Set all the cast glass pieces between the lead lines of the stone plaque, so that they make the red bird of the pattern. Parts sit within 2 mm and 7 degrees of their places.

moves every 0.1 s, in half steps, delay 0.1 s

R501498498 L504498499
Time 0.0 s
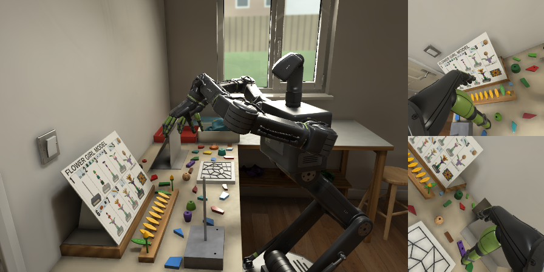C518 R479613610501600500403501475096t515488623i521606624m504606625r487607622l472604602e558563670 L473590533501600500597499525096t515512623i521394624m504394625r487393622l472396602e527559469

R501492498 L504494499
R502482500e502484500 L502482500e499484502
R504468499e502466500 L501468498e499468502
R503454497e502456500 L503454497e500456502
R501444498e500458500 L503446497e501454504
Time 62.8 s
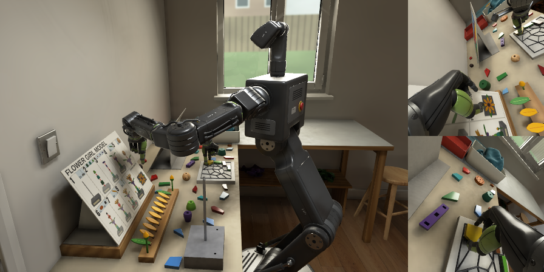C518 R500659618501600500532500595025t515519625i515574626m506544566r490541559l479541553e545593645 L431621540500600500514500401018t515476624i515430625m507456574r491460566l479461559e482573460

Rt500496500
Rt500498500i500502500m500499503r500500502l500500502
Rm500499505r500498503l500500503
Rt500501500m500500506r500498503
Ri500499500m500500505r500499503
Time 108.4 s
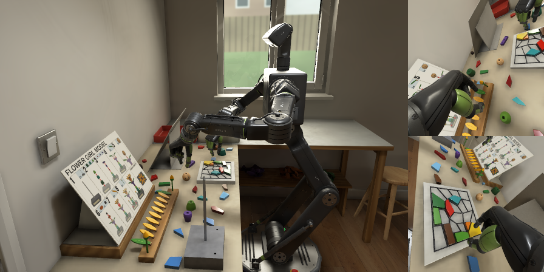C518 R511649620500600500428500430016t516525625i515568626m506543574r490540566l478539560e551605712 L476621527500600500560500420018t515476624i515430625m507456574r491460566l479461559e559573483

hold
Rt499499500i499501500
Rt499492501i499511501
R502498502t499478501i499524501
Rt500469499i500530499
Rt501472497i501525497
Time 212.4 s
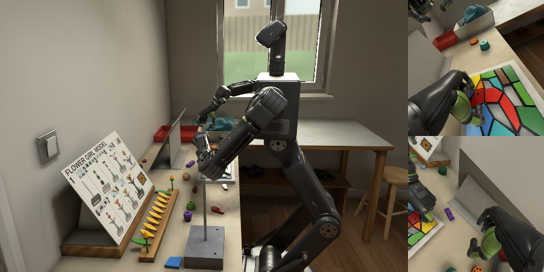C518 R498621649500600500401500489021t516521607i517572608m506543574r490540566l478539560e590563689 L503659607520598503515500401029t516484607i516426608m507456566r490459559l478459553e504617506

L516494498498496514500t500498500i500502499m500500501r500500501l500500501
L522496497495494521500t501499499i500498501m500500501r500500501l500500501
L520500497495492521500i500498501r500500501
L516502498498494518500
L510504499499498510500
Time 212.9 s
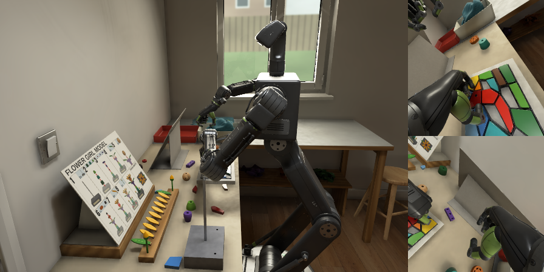C518 R498621649500600500401500489021t516521607i517572608m506543574r490540566l478539560e590563689 L506658606506600500520499402026t516482607i517426608m507457574r490460566l478461559e507619506

hold
L502502498
L502500498
hold
hold
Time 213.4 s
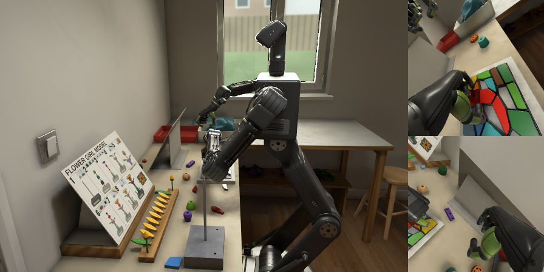C518 R498621649500600500401500489021t516521607i517572608m506543574r490540566l478539560e589564689 L507659606501600500521500402026t517482607i517425608m507457574r490460566l478461559e508620507

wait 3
L502504498
L500512498500500502500
L500512498
L502506498
L501500494
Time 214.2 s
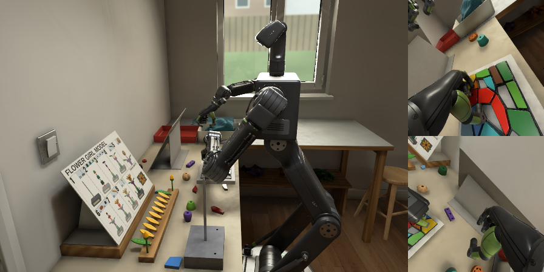C518 R498621649500600500401500489021t516521607i517572608m506543574r490540566l478539560e590564689 L506662606501600500521500402026t517482607i517425608m507457574r490460566l478461559e508620506

L500500488
L500500486
L500500488
L499500490i499499500
hold
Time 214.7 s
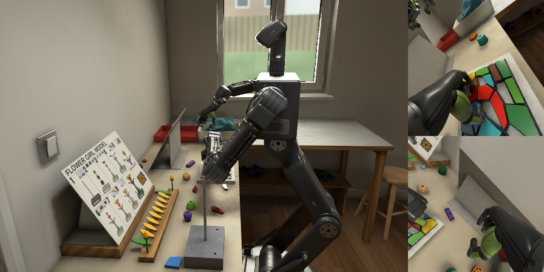C518 R498621649500600500401500489021t516521607i517572608m506543574r490540566l478539560e590564689 L506662604501600500521500402026t517482607i517425608m507457574r490460566l478461559e508620504

R502498498 L499500494
L501498496
L502496500i500501500
L503490506
L503476506e487492510
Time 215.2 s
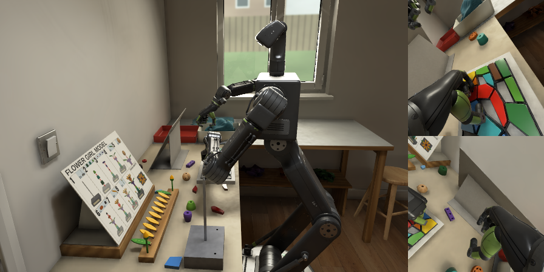C518 R498621649500600500401500489021t516521607i517572608m506543574r490540566l478539560e590564689 L506661604501600500521500402027t517482607i516424607m507457574r490460566l478461559e508620504

L502466502
L502472500
L500480500
L500488498
hold
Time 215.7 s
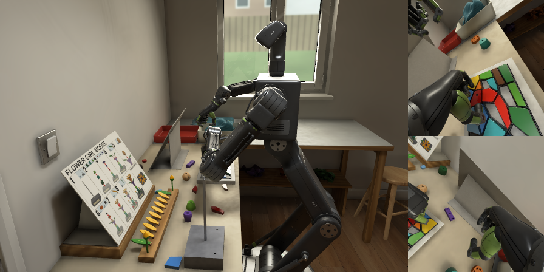C518 R498621649500600500401500489021t516521607i517572608m506543574r490540566l478539560e590564689 L506655605501600500521500402026t517482607i516425607m507457574r490460566l478461559e506618506

hold
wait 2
L502490498t499507507i499490511
L502480498t498511513i499491514
L495468493t499511513
L484462484500502502500t499506507i500496504
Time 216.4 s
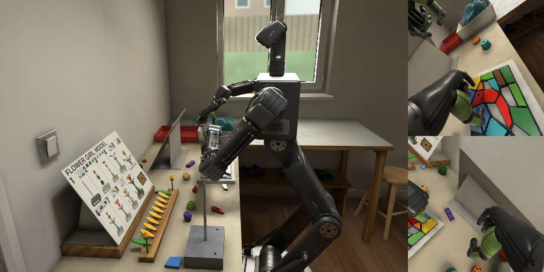C518 R498621649500600500401500489021t516521607i517572608m506543574r490540566l478539560e590564689 L506653605501600500520500402040t516491617i515415620m507457574r490460566l478461559e505618506

L461470467500506502500t498502503
L441484450501510504500t499501500
L423494440503512504500t500501500
L414496435501514504500
L410498434501514506500
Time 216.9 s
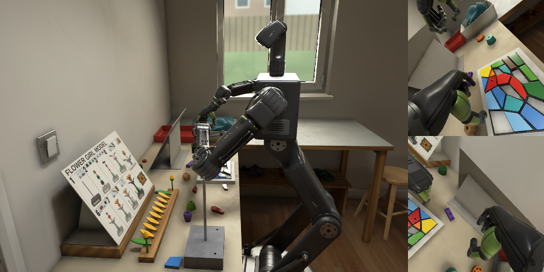C518 R498621649500600500401500489021t516521607i517572608m506543574r490540566l478539560e590564689 L491648594498600501513501401046t514495622i515412622m507457574r490460566l478461559e499612496

L410498436501514506500
L410498436501512506500t499500500
L410498436501512506500
L410502432499514506500
L412506429499514506500
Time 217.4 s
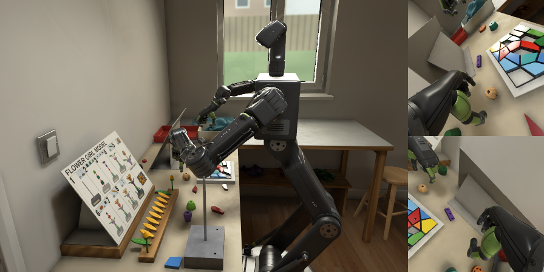C518 R498621649500600500401500489021t516521607i517572608m506543574r490540566l478539560e590563689 L467648577492600502500502400046t514495622i515412622m507457574r490460566l478461559e495602482

L413518423499514506500t501500500
L421534424499512506500
L436542434499510506500
L459544451501508504500t499500500
L480536472
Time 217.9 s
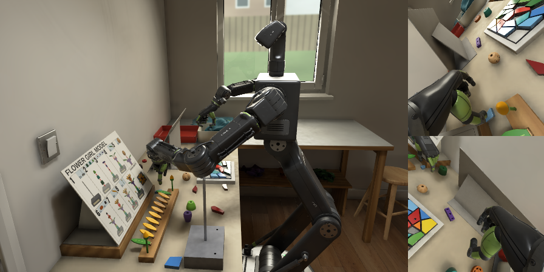C518 R498621649500600500401500489021t516521607i517572608m506543574r490540566l478539560e590563689 L446656559488599502489501401046t515495622i515412622m507457574r490460566l478461559e494599477

L494522489
L500508498t501500500
hold
hold
Lt499500500
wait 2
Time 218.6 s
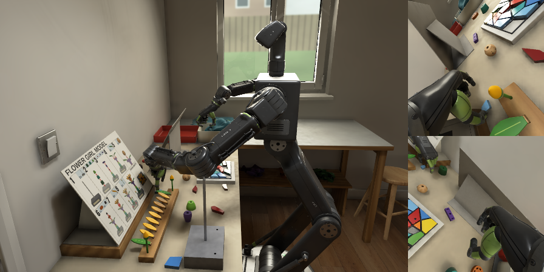C518 R498621649500600500401500489021t516521607i517572608m506543574r490540566l478539560e590563689 L444660557487599503488501401046t514495622i515412622m507457574r490460566l478461559e495601478

Lt501500500
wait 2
L501502494502500500500t499500500
L501506490506502501500
L501514490
L501520494502500500500
L502518498
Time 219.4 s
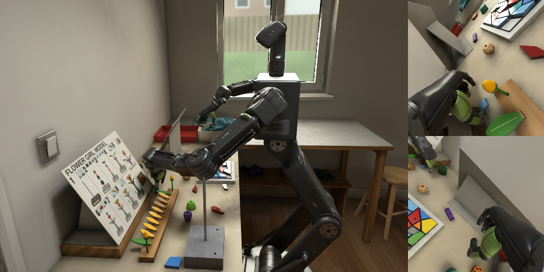C518 R498621649500600500401500489021t516521607i517572608m506543574r490540566l478539560e590563689 L444663555487599506487504401045t514495622i515412622m507457574r490460566l478461559e496602477

L502514498
L502506502
L503502508
L504500516
L507498519
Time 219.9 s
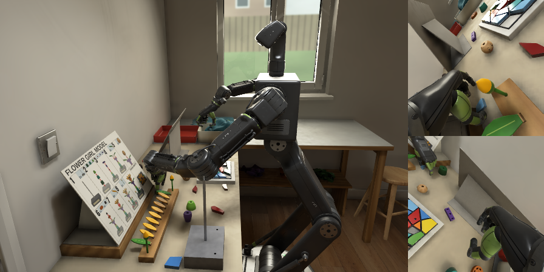C518 R498621649500600500401500489021t516521607i517572608m506543574r490540566l478539560e590563689 L444665556487599505487504401046t513495622i515412622m507457574r490460566l478461559e497603479

L507498521
L507498521
L505498522t500499499
L507498523t499499499
L507498521t500499499
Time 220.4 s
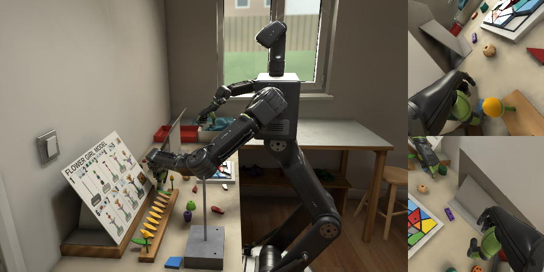C518 R498621649500600500401500489021t516521607i517572608m506543574r490540566l478539560e590563689 L445665563487599505487504401045t513494621i515412622m507457574r490460566l478461559e496604483

L505498520t501500500
L505498522
L507498521t500501501e494496515
L506498515
L503498510
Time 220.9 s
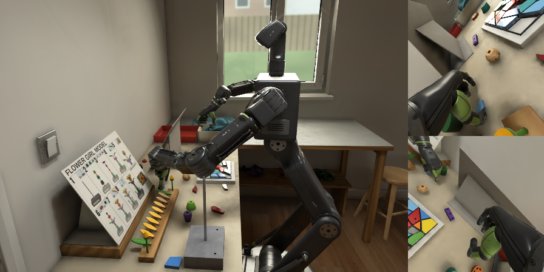C518 R498621649500600500401500489021t516521607i517572608m506543574r490540566l478539560e590563689 L447665569487599505487504401046t514495621i515412622m507457574r490460566l478461559e495604486

L502494502t499499500
L501488496t501497498i500504495
L501478494t502491491i501512486
L501474496t503488486i501511487
L499480496500496498500t502490488i501509492
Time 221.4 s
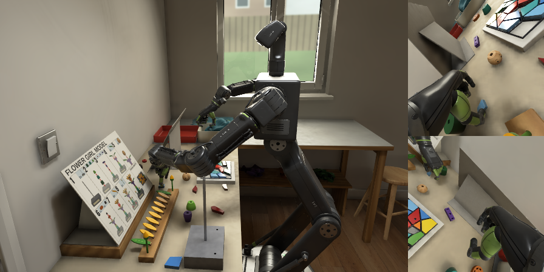C518 R498621649500600500401500489021t516521607i517572608m506543574r490540566l478539560e590563689 L447663569487599505487504401034t515488616i516422612m507457574r490460566l478461559e494603486

L497490492500492498500t501491493i501508498
L495496491499488496500t501494498i501505500
L494498489499486492500i501505500
L494498487499482492500
L494498485499480492500i500502500
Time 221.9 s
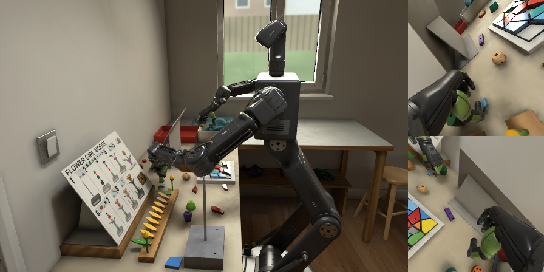C518 R498621649500600500401500489021t516521607i517572608m506543574r490540566l478539560e590563689 L446661567492600503497503400018t517477607i517432608m507457574r490460566l478461559e494602485

L496498484499480490500t500497500
L494498487499480490500
L494498487499482492500t500500499i500502499
L496496488499486494500t500498499i500504499m500500498r500500498l500499498
L499498492499492496500t500499500i500501500m499500500r500501500l501500500
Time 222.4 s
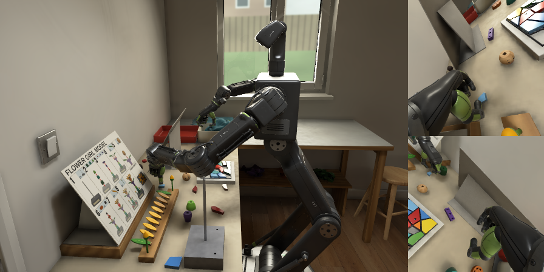C518 R498621649500600500401500489021t516521607i517572608m506543574r490540566l478539560e590563689 L444661564499600501515501401014t517475606i517434607m507457574r490460566l478461559e494602483

L499498496500496498500t500497499i500502499m500500499r500500499l501500499
Lt501500500i500498500m500500501r500500501l500500501
Ll500500501
L502498498t500501501
hold
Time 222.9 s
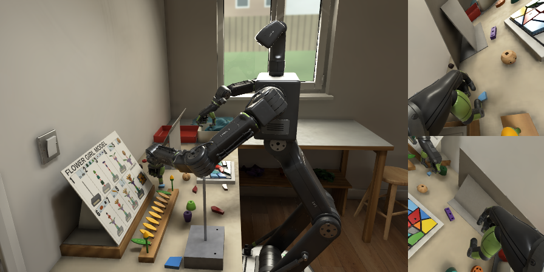C518 R498621649500600500401500489021t516521607i517572608m506543574r490540566l478539560e590563689 L444661563501600501518501402013t518473606i518434607m506457574r490460566l479461560e494602483

hold
L504506497500494500500
L504516497500490500500
L504524497500492500500
L502526498500496500500
L502524498
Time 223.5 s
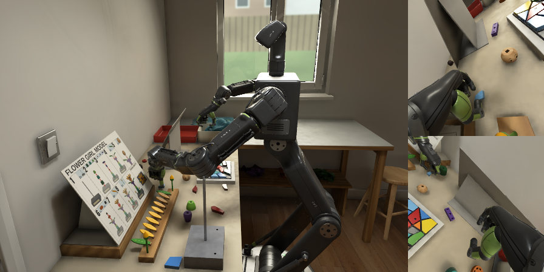C518 R498621649500600500401500489021t516521607i517572608m506543574r490540566l478539560e590563689 L444665563501600501523500403013t517473606i518434607m506457574r490460566l479461560e495603483

L502518498
L502508498
hold
hold
Lt500495500i500504501
hold
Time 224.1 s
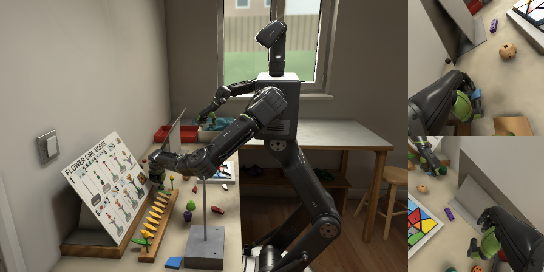C518 R498621649500600500401500489021t516521607i517572608m506543574r490540566l478539560e590563689 L444668563501600501523500403013t517473606i518434607m506457574r490460566l479461560e496605484

Li500505500
Lt500498500i501505500
Li500503500
Lt500501499i500502499
Lt501498498i501503497m500500498r500500498l500500498
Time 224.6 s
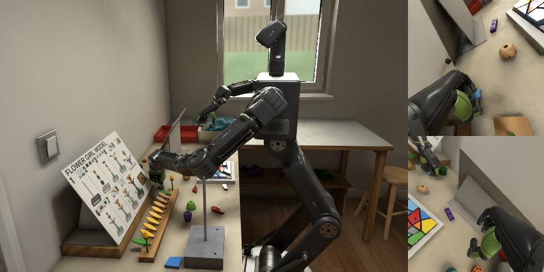C518 R498621649500600500401500489021t516521607i517572608m506543574r490540566l478539560e590563689 L444668563501600501523500403006t517469607i518439609m506457574r490460566l479461560e496605484

Lt501496497i501505496m500500497r500500497l501500497
Li501504498m500500497r500500497
Lt500495498i501506498m500500497r500500497l501499497
Lm500500497r500500497
Li501507498m500500497r500500497l500500498
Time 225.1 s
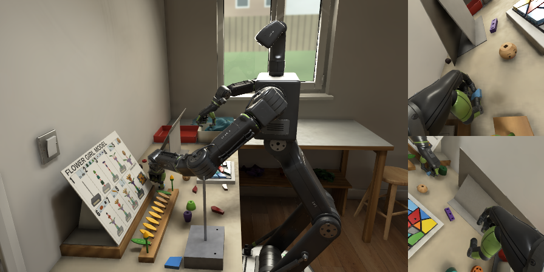C518 R498621649500600500401500489021t516521607i517572608m506543574r490540566l478539560e590563689 L444668563501600501523500403005t518468606i518440608m506457570r490460562l479460556e496605484

Lm500500497r500500497l500500498
hold
L502488498t500495498m500500497r500499497l500499498
L504476497
L512460498500506500500e492482483
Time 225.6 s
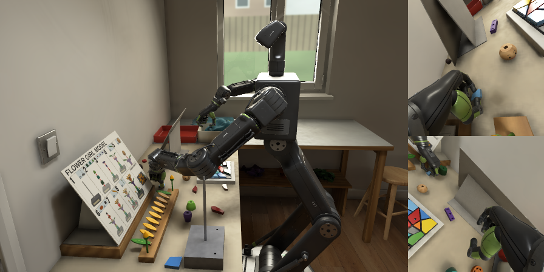C518 R498621649500600500401500489021t516521607i517572608m506543574r490540566l478539560e590563689 L444667563501600501523500403004t518468606i518440608m507457565r490460558l479460553e496605484

L528450498500514500500m500499498r500499499l500499499
L559454500500528500500
L589470504500544500500
L609486511500554500500m500499500r499499499
L616494520500558498500
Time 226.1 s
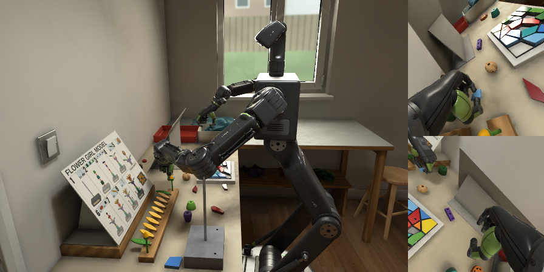C518 R498621649500600500401500489021t516521607i517572608m506543574r490540566l478539560e590563689 L459657564500600500498500400005t518468606i518440608m507456563r490458557l478458551e496601477

L613498531500560498500
L609500542500562498500
L600500551500560498500
L591498558500560498500e483506569
L584498569502560498500e482502589
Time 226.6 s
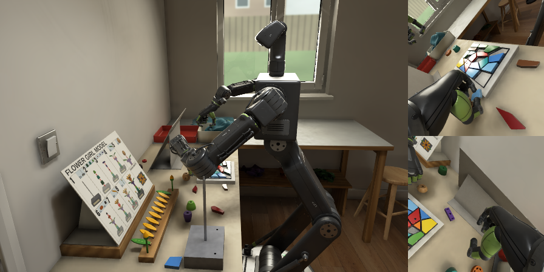C518 R498621649500600500401500489021t516521607i517572608m506543574r490540566l478539560e590563689 L487657574500600500446500416005t518468606i518440608m506455563r490458556l478458551e496604483

L575498578502560500500
L569498588500560500500
L561498595500558500500
L552498602500558500500e509474652
L544500603500556500500e520456659
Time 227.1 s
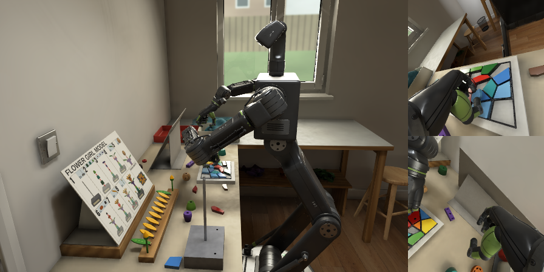C518 R498621649500600500401500489021t516521607i517572608m506543574r490540566l478539560e590563689 L504657595501600500412501453005t518468606i518440608m506455563r490458556l478458551e493604513

L530502583500544500500
L518502558502532502500
L510504529502518502500
hold
L502500498
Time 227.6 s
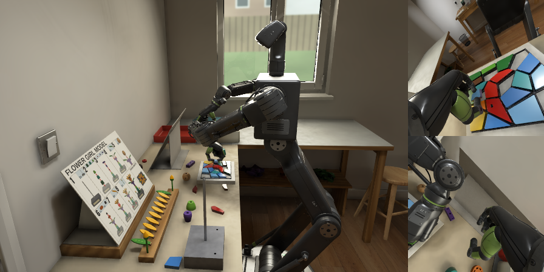C518 R498621649500600500401500489021t516521607i517572608m506543574r490540566l478539560e590564689 L512659615501600500401501488005t518468606i518440608m506455563r490458556l478458551e500596543

hold
hold
hold
hold
hold
